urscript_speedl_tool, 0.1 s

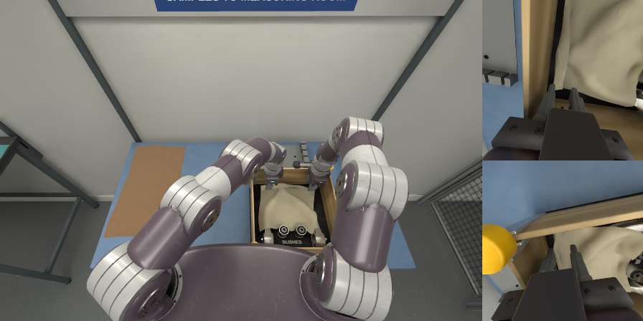R 297 865 456, -1 100 0, 0 0 -100, 30. L 116 863 461, 0 100 0, 0 0 -100, 30. Base. Head 0 56. Camera 956, 0 83 56, 100 0 0

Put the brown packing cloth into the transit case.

speedl(in_tool([0.000, 0.000, 0.000, 0.00, 0.00, 0.00]), a=5) # right
rq_move(173) # right
speedl(in_tool([0.000, 0.000, 0.000, 0.00, 0.00, 0.00]), a=5) # left
rq_move(174) # left
set_base([0.000, 0.000, 0.00])
set_head([0.00, 0.00])
